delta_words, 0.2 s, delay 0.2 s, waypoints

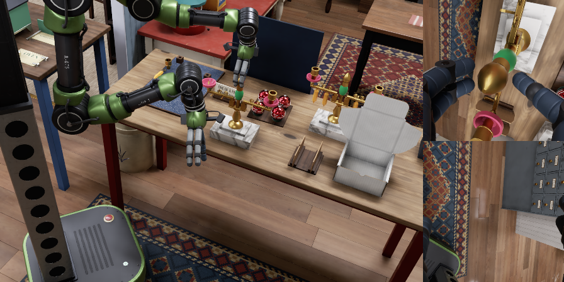R 13 935 985, 10 77 -63, -20 -60 -77, 126, tips 0 -75 146, 12 74 147, -12 74 147. L 159 961 1434, -10 95 -29, 31 31 90, 39, tips 0 29 145, 12 -27 147, -12 -27 146. Base. Camera 1221, 3 66 75, 100 -5 0

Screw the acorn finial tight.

R right 0 ccw 1t500500500i500500500m500500500 L left 3 near 1 ccw 62 open 1t500501500i500499500m500499500 B500500500
